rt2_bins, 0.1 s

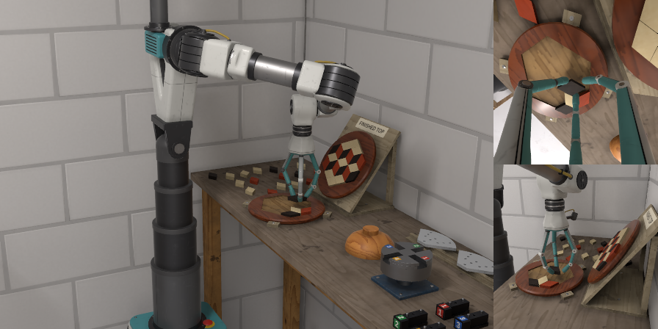R 374 -159 853, 0 0 -100, 50 -87 0, 33, tips 0 -23 199, 19 11 199, -20 12 199. Base. Camera -618 -1912 1596, 40 87 -30, 91 -42 0

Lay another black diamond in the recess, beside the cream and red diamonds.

0 128 128 128 128 128 128 231 128 128 128 128 128 128 128 128 128 128 128 128
